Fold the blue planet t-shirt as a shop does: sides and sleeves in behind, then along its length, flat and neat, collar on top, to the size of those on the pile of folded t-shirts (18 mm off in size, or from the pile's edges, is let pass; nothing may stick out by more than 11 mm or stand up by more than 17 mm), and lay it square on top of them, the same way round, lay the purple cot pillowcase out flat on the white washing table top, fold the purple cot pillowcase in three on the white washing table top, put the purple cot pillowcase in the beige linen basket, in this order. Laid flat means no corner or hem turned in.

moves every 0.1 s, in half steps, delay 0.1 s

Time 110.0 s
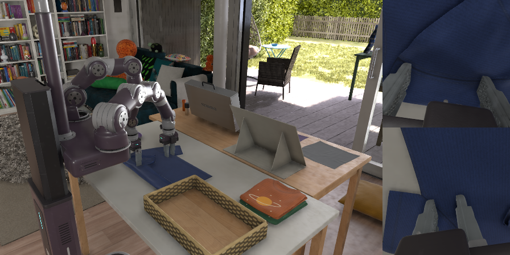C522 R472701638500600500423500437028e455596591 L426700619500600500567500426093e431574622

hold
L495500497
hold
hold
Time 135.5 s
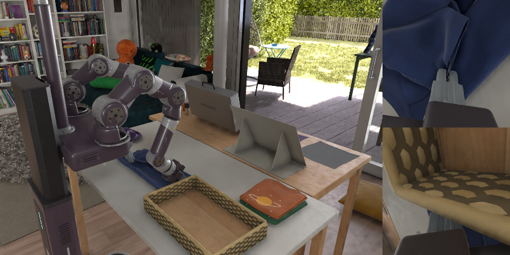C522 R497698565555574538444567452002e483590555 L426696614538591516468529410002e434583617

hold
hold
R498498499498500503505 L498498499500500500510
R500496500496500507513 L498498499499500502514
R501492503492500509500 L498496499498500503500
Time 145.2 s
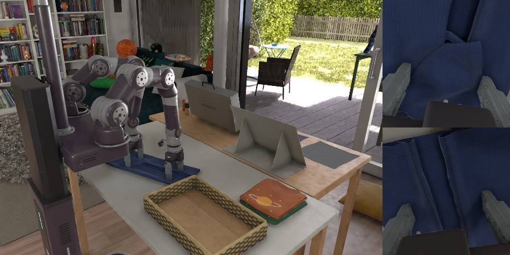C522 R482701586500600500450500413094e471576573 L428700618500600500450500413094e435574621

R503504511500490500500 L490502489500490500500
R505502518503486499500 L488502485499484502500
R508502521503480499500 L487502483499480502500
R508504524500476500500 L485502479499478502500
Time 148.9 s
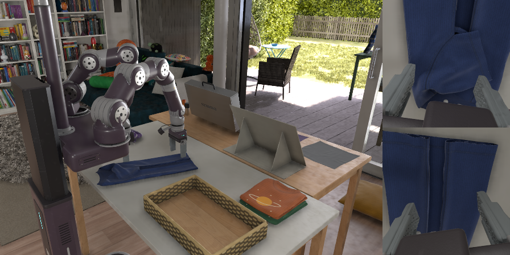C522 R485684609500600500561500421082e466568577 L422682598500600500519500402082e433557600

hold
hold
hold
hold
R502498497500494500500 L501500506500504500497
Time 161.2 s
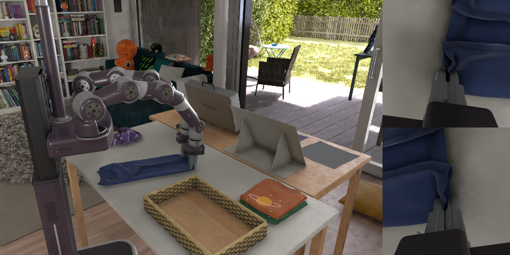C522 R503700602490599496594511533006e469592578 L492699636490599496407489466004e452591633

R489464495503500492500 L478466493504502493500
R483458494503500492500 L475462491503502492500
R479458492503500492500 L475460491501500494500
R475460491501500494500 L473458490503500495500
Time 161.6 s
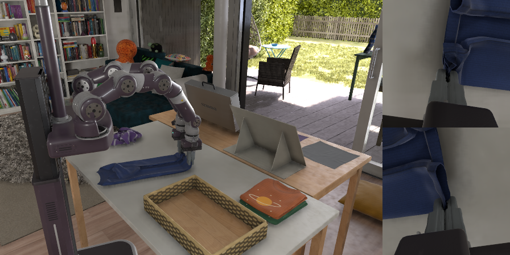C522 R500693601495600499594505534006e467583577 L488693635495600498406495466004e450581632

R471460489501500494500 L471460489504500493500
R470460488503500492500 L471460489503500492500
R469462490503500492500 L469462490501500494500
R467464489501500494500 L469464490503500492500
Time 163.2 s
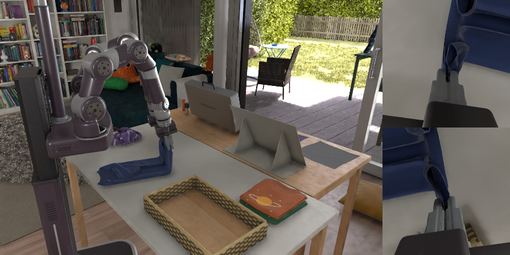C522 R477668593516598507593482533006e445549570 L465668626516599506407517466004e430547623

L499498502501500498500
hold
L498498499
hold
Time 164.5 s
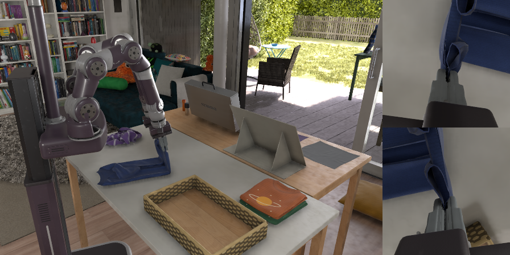C522 R468669589516599506593483533006e437549567 L456668623516599506407517466004e421547620

B442500500
B439500499
B439500499
B441500500
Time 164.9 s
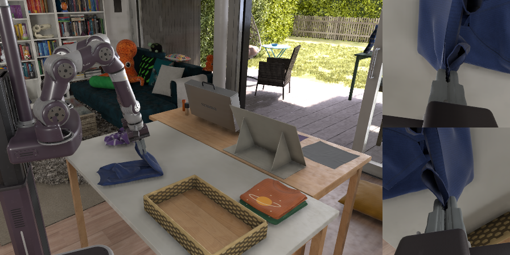C522 R443668580516598506593483533006e414549559 L431668614516598506407517467004e398547612

B446500500
B455500500
B466500500
B478500500
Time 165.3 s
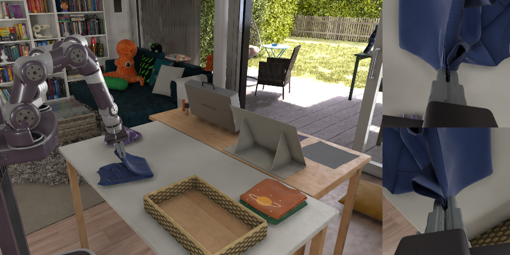C522 R420668572517598507593482533006e389549550 L408667605517598506407518467004e373548603

B490500500
hold
hold
hold
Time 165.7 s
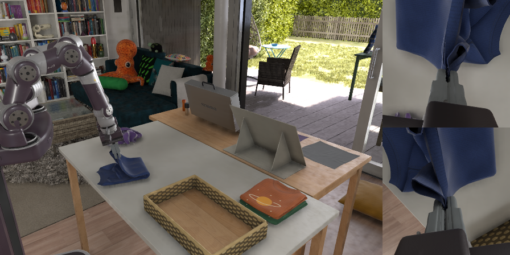C522 R419669571516598506593483533006e387549549 L407668605516598506407517467004e371548602

hold
hold
hold
hold
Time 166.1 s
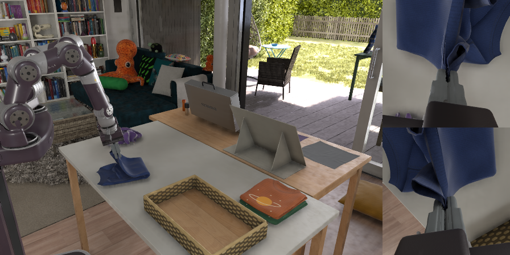C522 R418668571516598506593483533006e387549549 L406668605517598506407518467004e371548602

L500500500
hold
hold
hold
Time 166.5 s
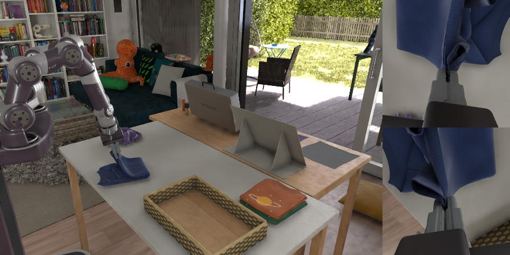C522 R419669571516598506593483533006e387549549 L407668605516598506407517467004e371548602

hold
hold
R496504500503500499500 L494504499497500498500
R490508496507500500500 L489508498493500496500
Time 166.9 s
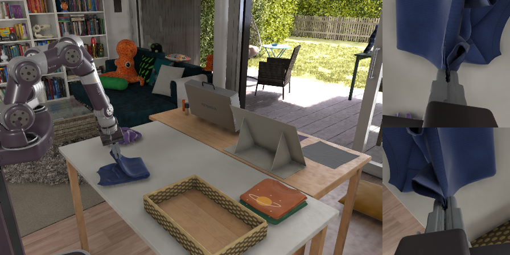C522 R418669571516598507593482533006e387549549 L406669605517598505407517466004e371548602

R487512494510498499500 L488514497494502491500
R487516494512498496500 L484520495493502489500
R485520493513500491500 L484522495495500485500
R485524493513500487500 L486524496499500483500
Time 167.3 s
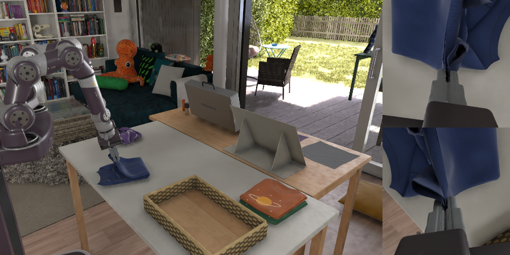C522 R416672570518597514592478532006e387551547 L404672604523597500408522466004e368551603

R485524493511500486500 L486524496502500482500
R486524496510500488500 L486522496502500482500
R487524499510500488500 L486524496502500482500
R487526494507500485500e496520507 L486528496505500484500e594492490
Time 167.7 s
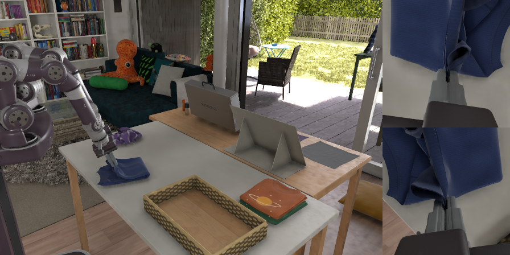C522 R414678570527593523590467530005e375562537 L402678603536593500412534466004e351562603

R484528492500502481500e519506538 L483528494511498486500
R488534485494504480500e518514551 L482540514527494484500
R481536488493504481500 L474540507525496487500
R474528493491504480500 L471528494521496489500
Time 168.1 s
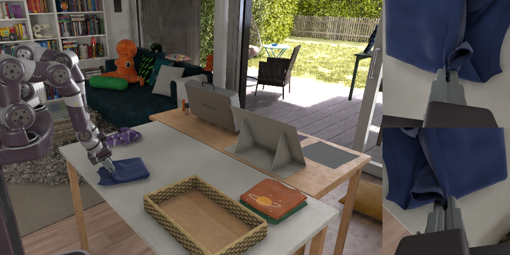C522 R411685568539589522585456528005e375566542 L399685602545589508416545468004e363564599

R470526491493504481500 L471526494518496490500
R478526491498502485500 L477526495512498489500
R487526494501500487500 L486526496507500488500
R492520497504500490500 L490522496504500490500
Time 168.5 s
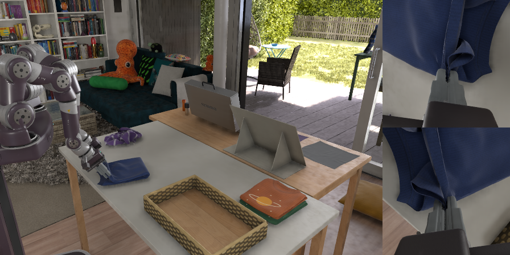C522 R406691567551584518579446529005e372573550 L394691600551584518421554472004e365573590

R492514497503500495500 L494514499501500494500
R494506499502500497500
hold
hold
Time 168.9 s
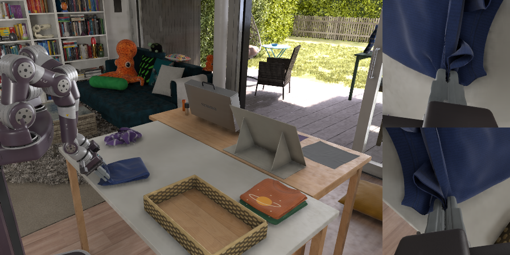C522 R405694566554582519577442527005e370578551 L393694600554582519423557472004e364578588

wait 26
L498500499
R498504499498500503500 L498506499501500503500
R498510499497500508508 L497508501497500508510
R498506499496500510500e517496506 L497506501496500510509
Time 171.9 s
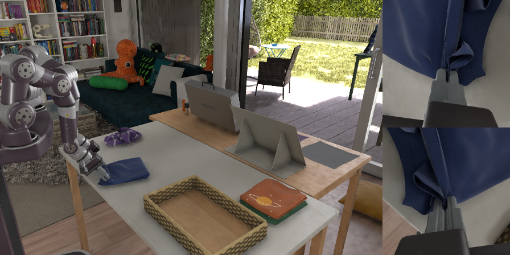C522 R405694566553582519578443528005e371578551 L393694600553582519422557473004e365578588

R498500499495500511512 L498500499495500511512
R497498501495500516500 L497498498493500515500
R496496500494500517500 L495496497494500517500
R492494497493500519500 L490494496493500519500
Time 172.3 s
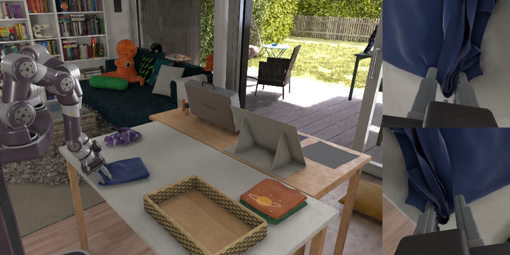C522 R404695566545588516583452529026e374576552 L392695600545588516417548470026e366576590

R487496494492500521500 L489494495492500521500
R484496495493500522500 L484498495492500524500
R483498494492500524500 L483500494492500524500
R485500493491500522500 L484500492491500522500
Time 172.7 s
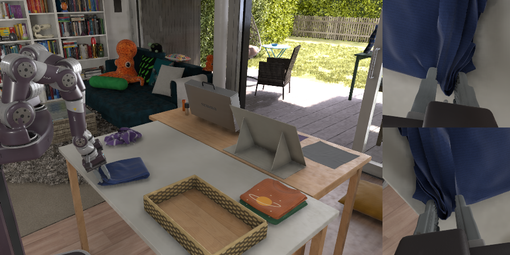C522 R402695565531594511589467532026e377572551 L390694599531595511411533468026e368571593

R485504493491500522500 L485502493491500522500
R484508495492500524500 L484506495493500522500
R486512496493500522500 L486510496493500522500
R489512495493500519500 L489512495493500519500
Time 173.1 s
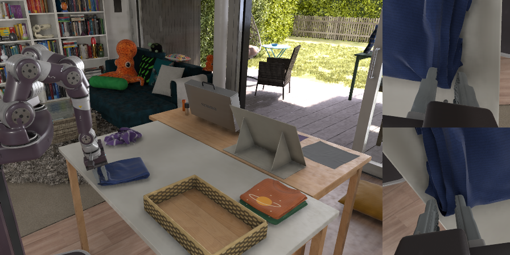C522 R398696564512599504593487533026e385571554 L386696598512599505406513467026e372570596

R490512496495500516500 L490512496493500515500
R492512497495500511500 L492512497495500511500
R495510497497500508500 L497510498497500508500
hold
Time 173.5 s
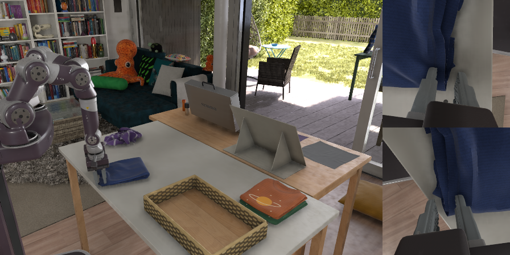C522 R397699564502600500594498534026e389572557 L385698597502600501406502467026e375573598

L498500499
hold
hold
R500488500 L500488500
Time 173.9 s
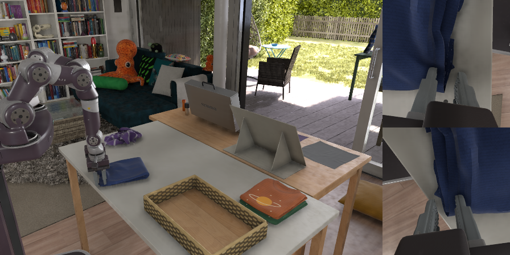C522 R397699563500600500594500534026e390573557 L385699597500600500406500467026e376573598

R500476500 L500476500
R498466499 L497464501
R497458501500500500503 L498456499500500500503
R500458500 L500456500500500500503
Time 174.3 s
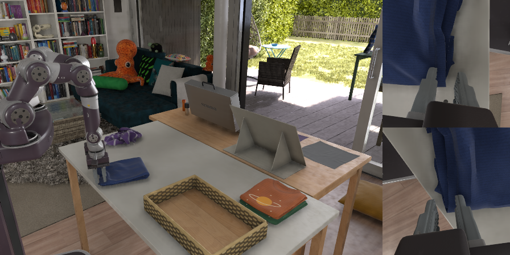C522 R397695563500600500594500534026e390568557 L385694597501600500406501467026e376568598

R506462501 L505460503
R517464503 L516464508
R523468505 L522468509
R517482503 L515482507
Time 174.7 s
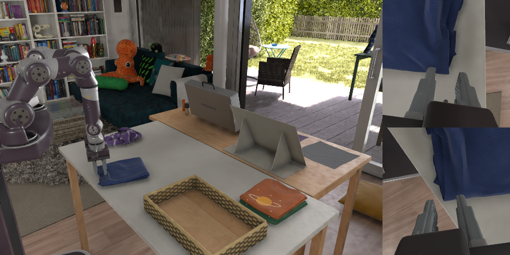C522 R399686564500600500594500534029e392560557 L387685598501600500406501467029e377559599

R504494500500500500503
hold
hold
L497498501500500500505
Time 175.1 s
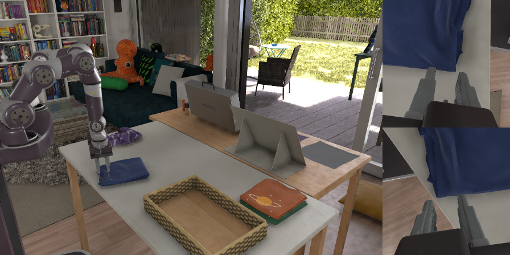C522 R401684565500600500594500534032e394557558 L389683599500600500406500467029e380557599

R504496500 L505494503
R514490504 L515490507
R518488504500500500503 L518488509
R521488504 L519488507
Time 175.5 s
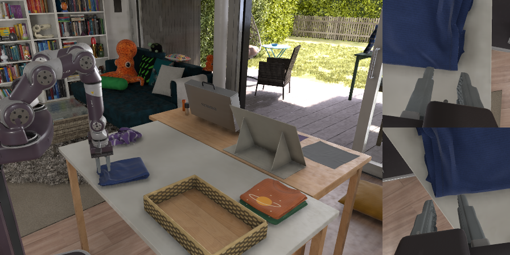C522 R403682565500600501594500534032e396556558 L391682600500600500406500467034e381556600

R523486505 L520488510
R540482508e503494483 L534484517502500501503e503496507
R558480513498500499504e504498479 L552482526502500501505e500496519
R565484513 L558484532
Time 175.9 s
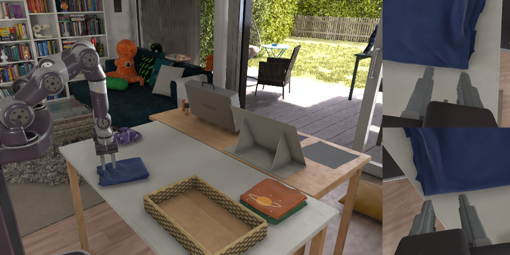C522 R409679567500600502594500534035e399554557 L397679603500600499406500467036e383554603

R563488513 L557490529
R551492513 L547494523
R537496509 L534496517
R520498503 L516498508
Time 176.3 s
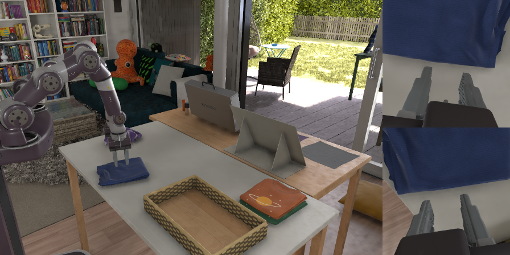C522 R424677570500600500594500534039e402556554 L410677610500600500406500467039e384555608

L503498502
hold
hold
hold
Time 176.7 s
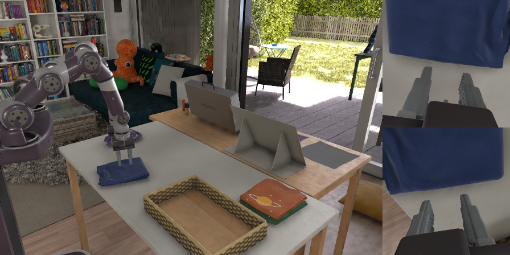C522 R426677570500600500594500534039e403556554 L411677610500600500406500467039e384556608

hold
R507498504499500502503 L509498501
R517498511 L520498503499500502503
R526500514498500503500 L527500505498500503500
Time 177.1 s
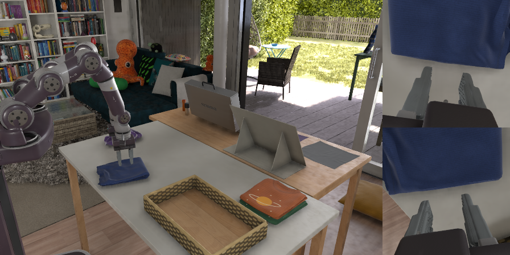C522 R427677571499600500594501534042e403556554 L413676610500600500406500467039e384556608

R532504517497500505500 L536504506499498506503
R537506521499500506500 L542506508499498506500
R538508522499500506504 L542508508497500505500
R538508519499500506500 L540510508497500505500
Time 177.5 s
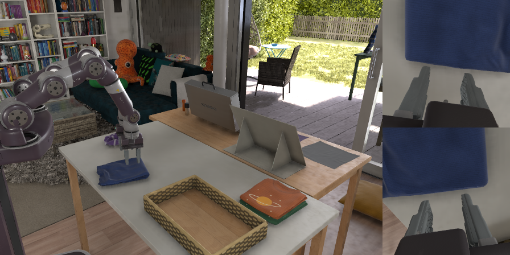C522 R435678575495600498594506534046e406561555 L422678612495600498406495466044e387561609

R532510517499500506500 L536512506499500506503
R528514515500502504500 L532514506499500506500
R525516513498502503503 L528516504497500505500
R523516512497500505500 L526516504497500505500
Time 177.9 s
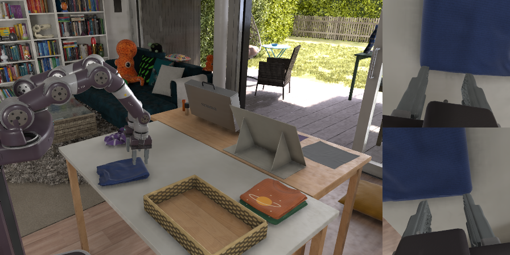C522 R442681579490599497594511533049e409570556 L430681614489599496407489466047e390570611

R519518512499500506500 L520518506499500506503
R515520507499500506500 L516520505499500506500
R511522505499500506500 L512522503498500503500
R508526503 L508528503499500502500
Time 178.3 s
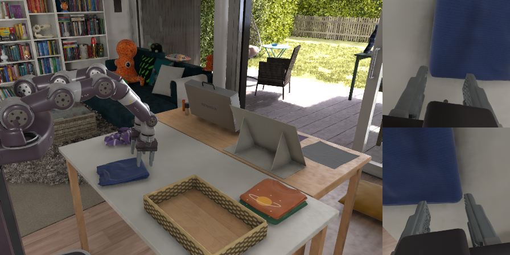C522 R446686581484599494593517533049e412581557 L435685615484599495407483467050e393581612

R506532501 L505532503
R504538500 L503536502
R500538500 L500538500
R498534499 L498536499
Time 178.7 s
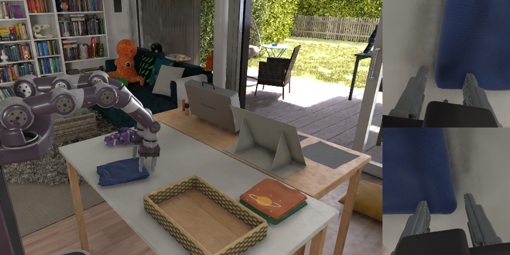C522 R448694582483598494593518533049e413590557 L436693615483598494407482467050e394590612

R498530499 L497530498
R498524499 L497522498
R498516499 L498516499
R498506499
